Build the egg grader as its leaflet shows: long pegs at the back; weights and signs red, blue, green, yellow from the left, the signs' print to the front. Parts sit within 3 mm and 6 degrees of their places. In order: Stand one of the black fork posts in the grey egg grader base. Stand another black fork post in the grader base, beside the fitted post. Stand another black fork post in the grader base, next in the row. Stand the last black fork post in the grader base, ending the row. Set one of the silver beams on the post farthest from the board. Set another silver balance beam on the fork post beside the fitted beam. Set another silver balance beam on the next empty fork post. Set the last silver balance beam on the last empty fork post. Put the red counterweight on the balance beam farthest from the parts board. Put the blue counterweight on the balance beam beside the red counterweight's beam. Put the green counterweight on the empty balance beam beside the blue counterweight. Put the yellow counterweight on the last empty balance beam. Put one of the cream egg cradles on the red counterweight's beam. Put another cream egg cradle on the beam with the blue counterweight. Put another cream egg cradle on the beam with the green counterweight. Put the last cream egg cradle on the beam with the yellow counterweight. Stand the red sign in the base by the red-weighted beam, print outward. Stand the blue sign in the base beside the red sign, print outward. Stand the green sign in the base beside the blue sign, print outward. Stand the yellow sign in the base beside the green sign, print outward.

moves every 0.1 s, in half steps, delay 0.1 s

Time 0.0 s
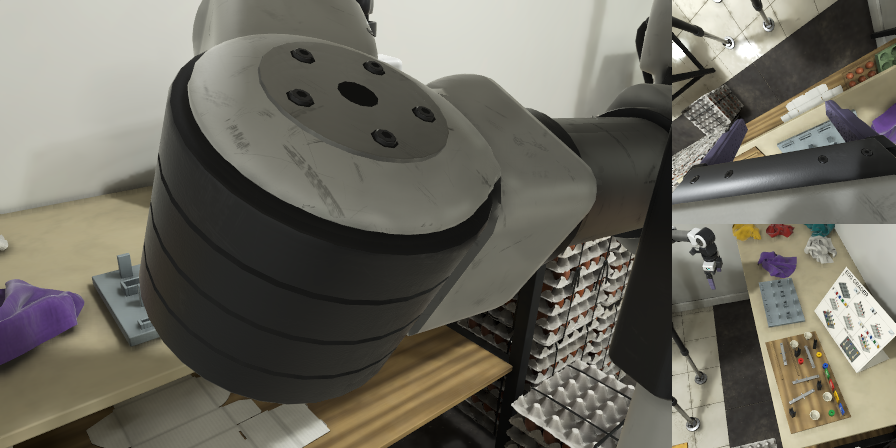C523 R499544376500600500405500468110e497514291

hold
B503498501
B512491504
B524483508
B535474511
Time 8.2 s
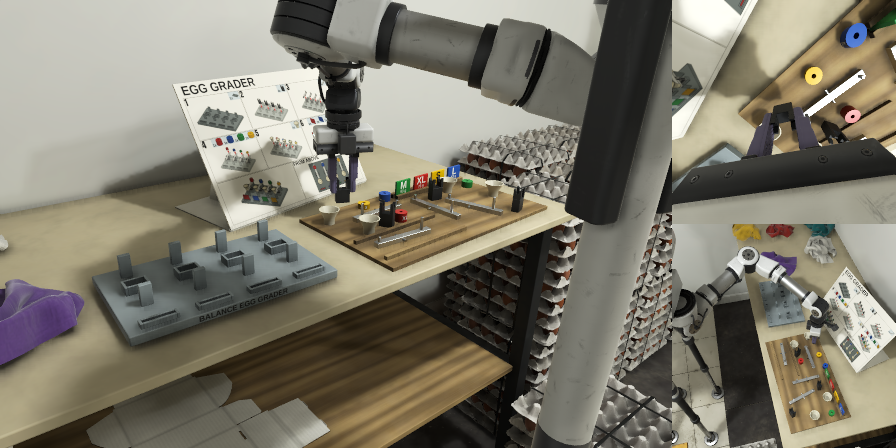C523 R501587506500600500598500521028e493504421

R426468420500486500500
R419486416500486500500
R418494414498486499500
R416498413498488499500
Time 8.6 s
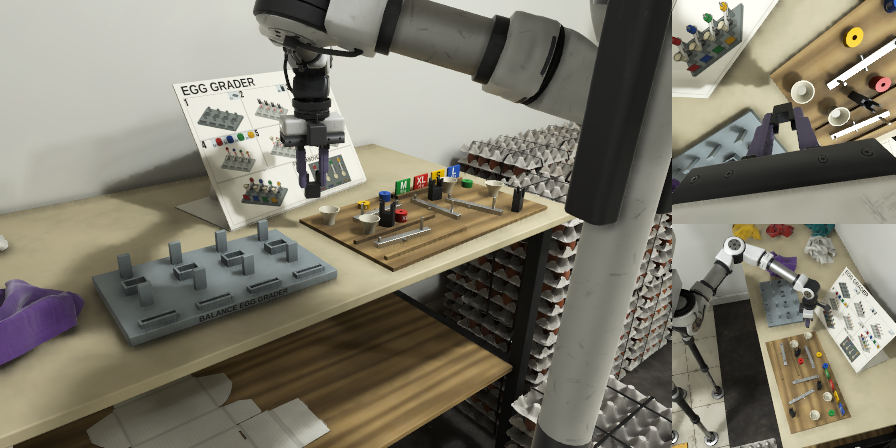C523 R486581490500600501595500530028e491498404

R416496413500488500500
R416496413499488502500
R416496413499486502500
R416498413500486500500
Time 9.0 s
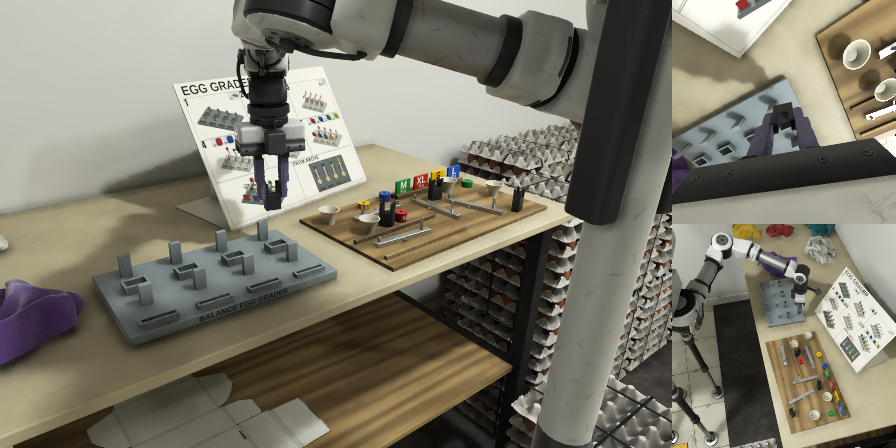C523 R469580472500600500593500538028e491498389

R416498413500486500500
R418496414500488500500
R418496414499488502500
R418496412499488502500
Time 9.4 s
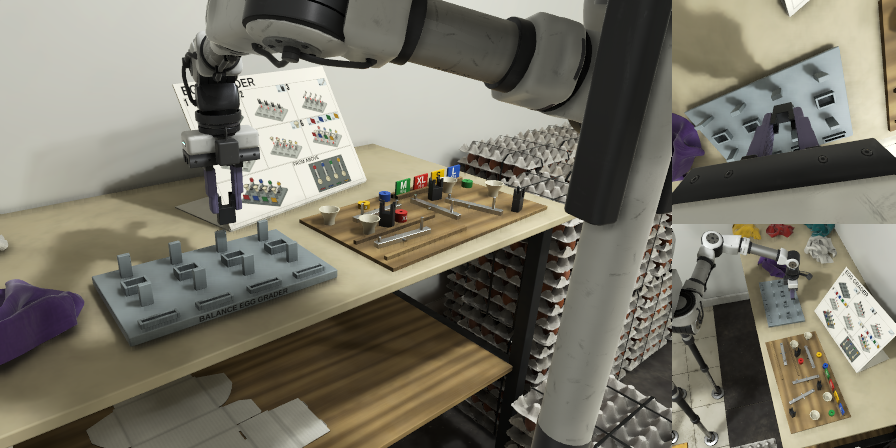C523 R452580454500600501589500546028e492499377

R418498412498486499500
R421500417498486499500
R426504424500488500500
R437510435499490502500
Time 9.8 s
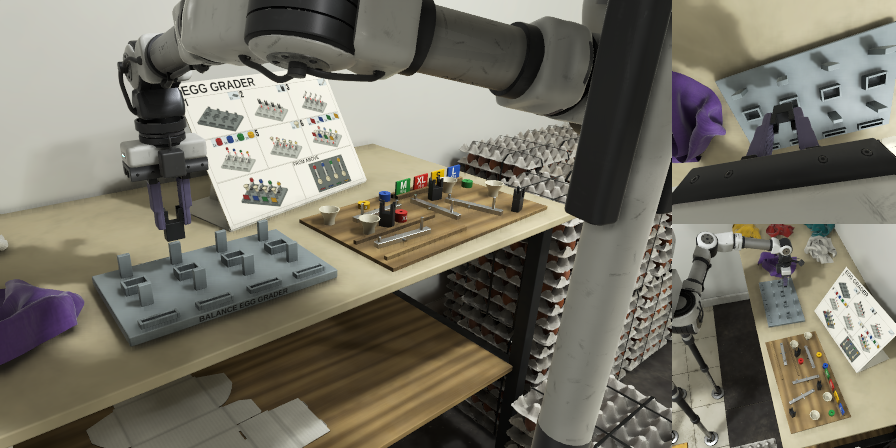C523 R436579437500600500584500555028e493501370

R448518444499490502500
R462528462
R476534476
R489532491
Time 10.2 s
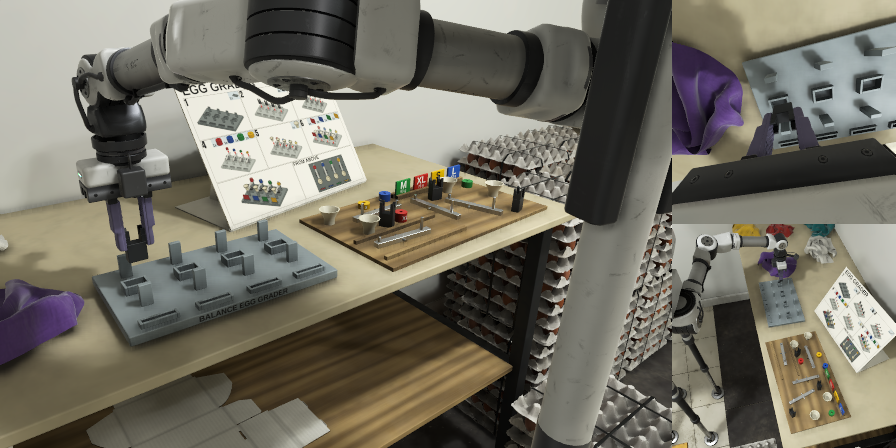C523 R426584427500600500581500559028e493505369

R497522497
R500510500
hold
hold
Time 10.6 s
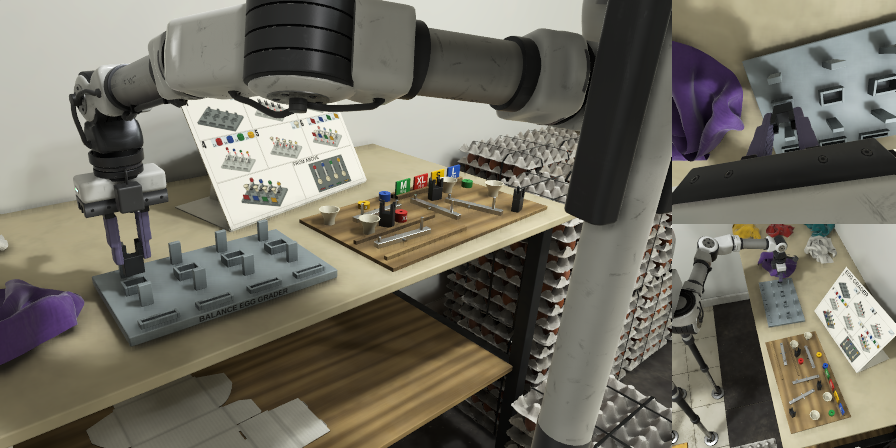C523 R425588426499600500581501559028e492508369

R500500500
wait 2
R501502498
R502504495
R503506493
R502508495
R501510498
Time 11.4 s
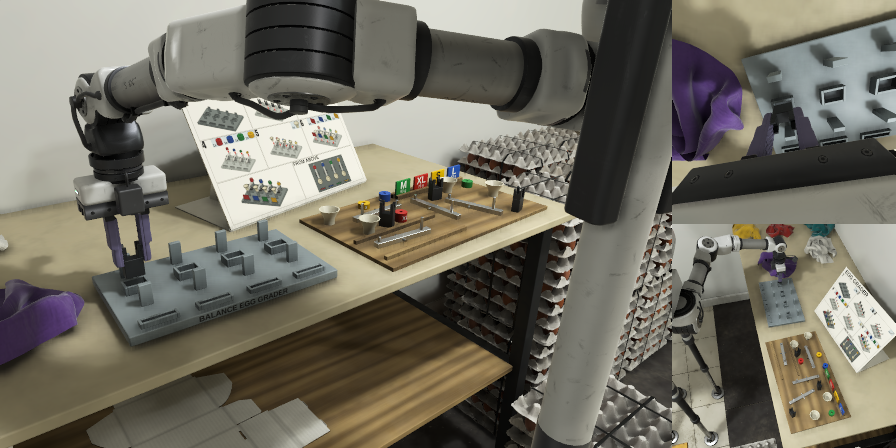C523 R426588425499600500581501559028e492508368

R500512500
R500512500
R500510500
R500510500
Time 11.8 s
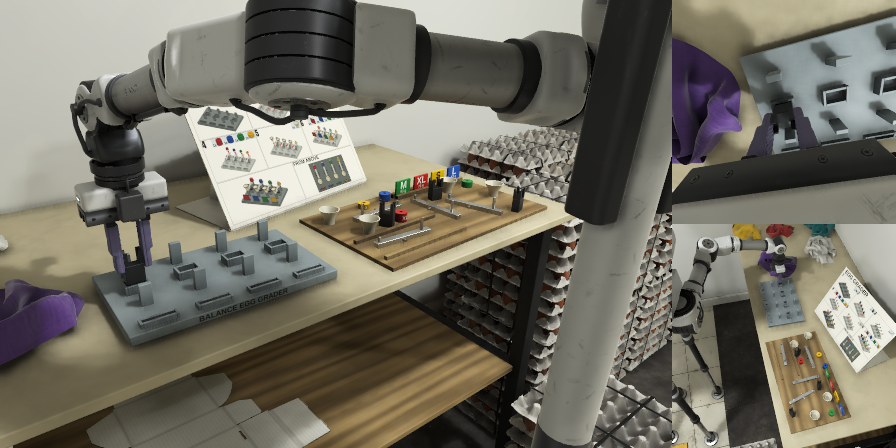C523 R426591425500600500581500559028e492509368

R500510500
R500510500
R500510500
R500510500
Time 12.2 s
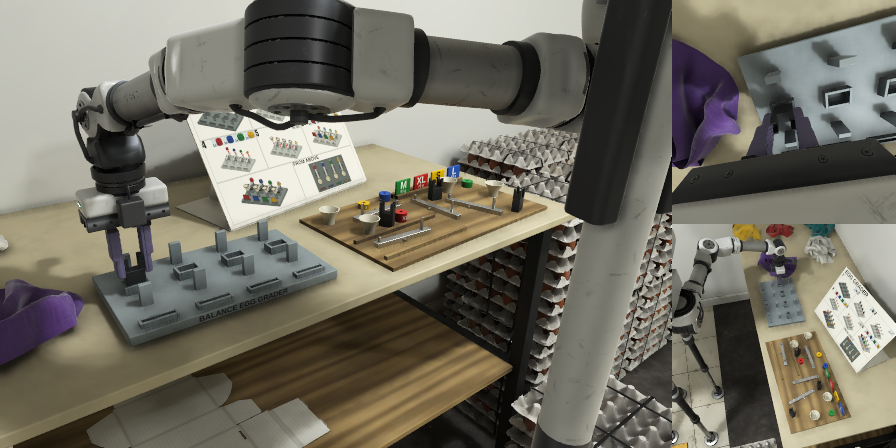C523 R426593425500600500581501559028e492510368

hold
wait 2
R500500500500500500510
hold
hold
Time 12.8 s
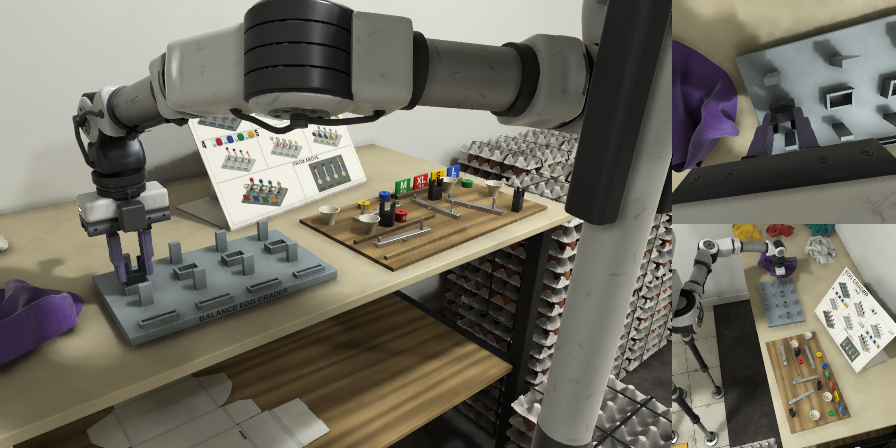C523 R426594425499600500581501559028e492511368

hold
hold
hold
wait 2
R500478500
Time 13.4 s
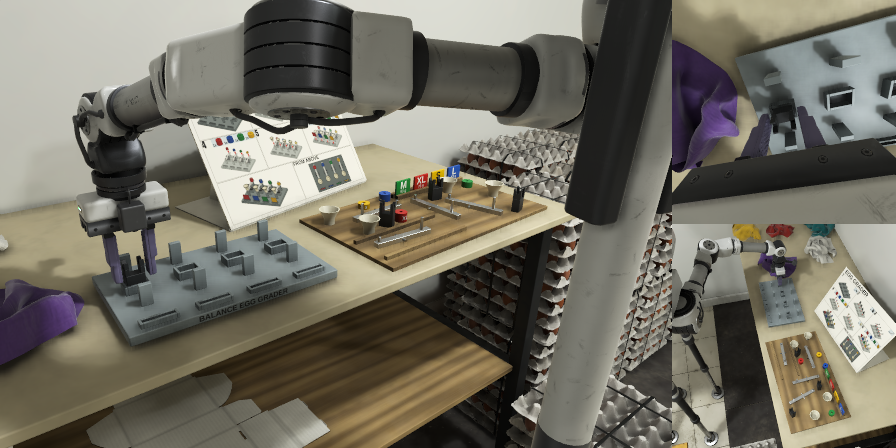C523 R426594425500600500581501559038e492511368

R502454501
R512426507
R527416518500502500506
R553432538500514500500
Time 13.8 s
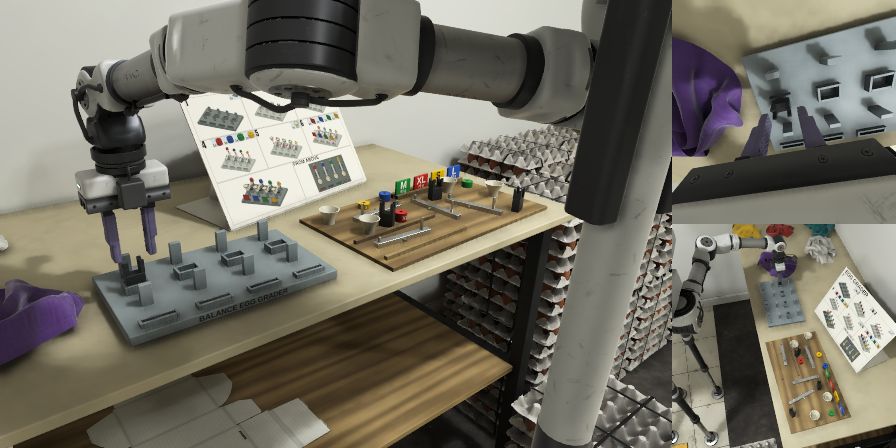C523 R427584426499600500581501559038e493507367

R577464553500526500500
R592488564501532498500
R597498569501530498500
R600502570501528498500
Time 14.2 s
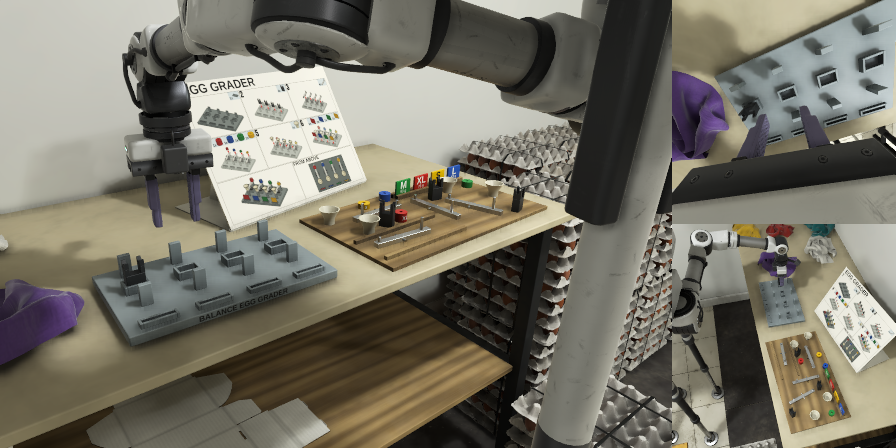C523 R443576437499600500590500544044e495498366

R600504570500528500500
R599506567500530500500
R599506567499530497500
R598504569501528498500
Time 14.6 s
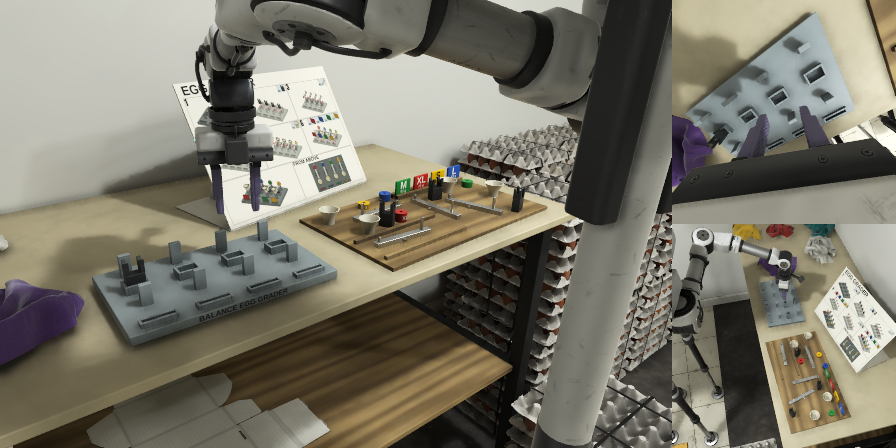C523 R463577451499600500597501525044e495495369

R598504569500528500500
R598504569500528500500
R598504569501528498500
R598504569501528498500
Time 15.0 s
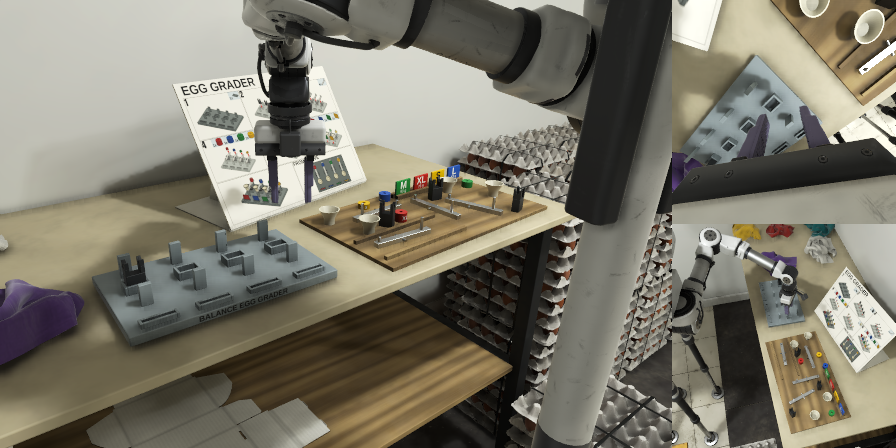C523 R483578465499600500600501505044e493494378

R599504567500528500500
R599504567500528500500
R597504567501528498500
R594506565501530498500
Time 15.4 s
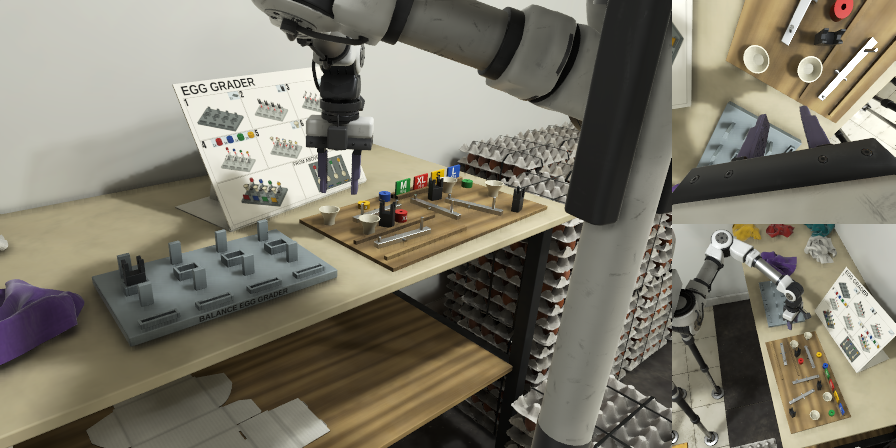C523 R503579479499600500599501486044e492494391

R585510559500528500500
R572516551500524500500
R557520540500518500500
R540528528501510498500
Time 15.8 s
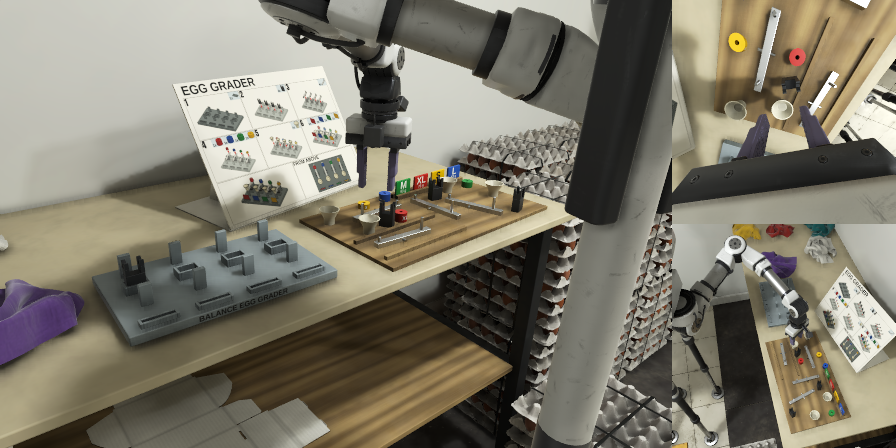C523 R519582490500600500595500468044e492496407

R527534518
R513532510
R505522504500500500500
R500512500
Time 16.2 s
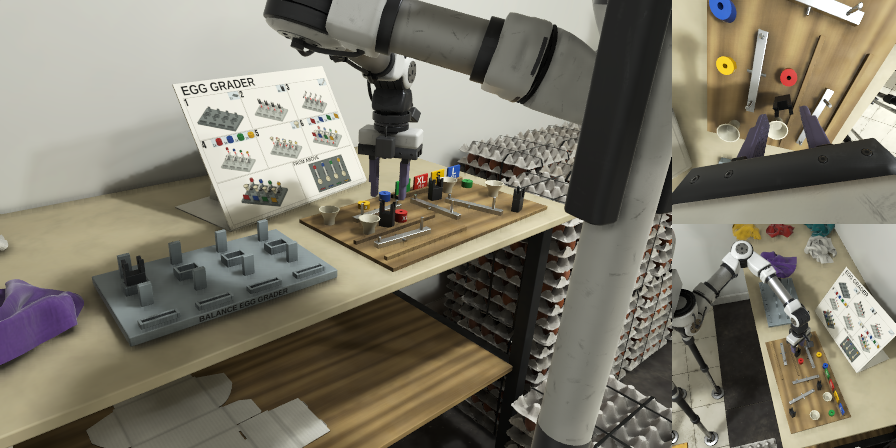C523 R524588494500600500594500465044e492499414

hold
hold
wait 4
R500510500500504500500
R499520502500506500500
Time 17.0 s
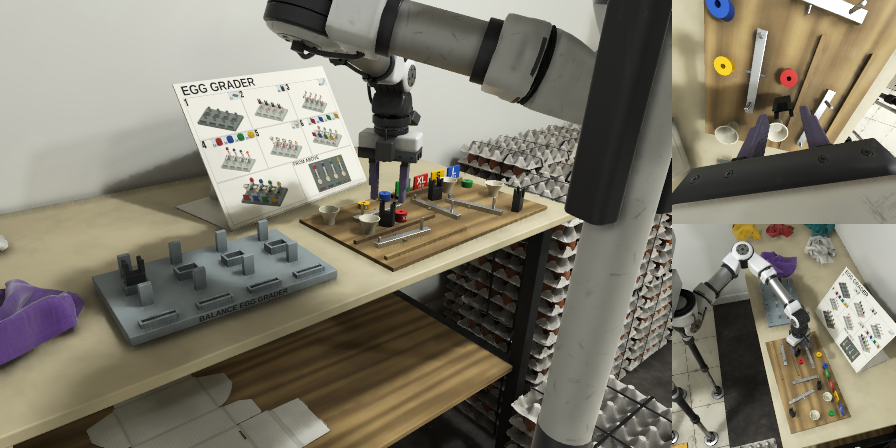C523 R524589494500600500594500465044e492500415

R499530502500506500500
R499532502500504500500
R500530500
R500522500
